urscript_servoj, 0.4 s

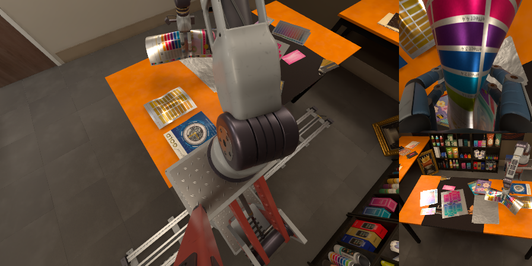R joints 20 53 76 0 51 8, 852 -228 227, 0 0 -100, 88 -47 0, 59, tips 18 -38 147, 18 36 147, -18 35 146, -18 -37 147. Torso joints 527. Base. Camera 190 156 725, 32 -23 -92, -59 -81 0
servoj([0.3429, 0.9190, 1.3316, -0.0007, 0.8897, 0.1441])
rq_move(136)
set_thumb([0.018, -0.038, 0.147])
set_index([0.018, 0.036, 0.147])
set_middle([-0.018, 0.035, 0.146])
set_ring([-0.018, -0.037, 0.147])
set_torso([0.527])
set_base([0.000, 0.000, 0.0000])

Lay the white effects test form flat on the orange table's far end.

servoj([0.1943, 0.9666, 1.2284, 0.0047, 0.9419, 0.1015])
rq_move(141)
set_index([0.018, 0.034, 0.147])
set_middle([-0.018, 0.033, 0.146])
set_ring([-0.018, -0.035, 0.147])
